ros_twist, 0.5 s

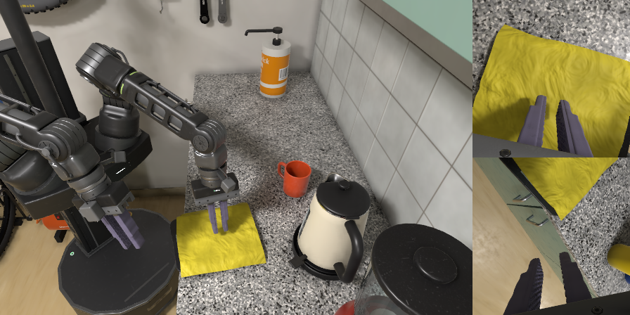R 568 -120 1053, 41 7 -91, 82 42 40, 24. L 634 84 959, 21 -13 -97, -53 -85 0, 16. Camera 1004 -268 1650, -50 56 -66, 75 66 0

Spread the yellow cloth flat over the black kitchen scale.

right_twist: {linear: {x: -0.004, y: -0.005, z: 0.006}, angular: {x: 0.00, y: -0.01, z: -0.02}}
right_gripper: {position: 0.024}
left_twist: {linear: {x: 0.009, y: 0.002, z: -0.008}, angular: {x: 0.00, y: 0.01, z: -0.02}}
left_gripper: {position: 0.013}
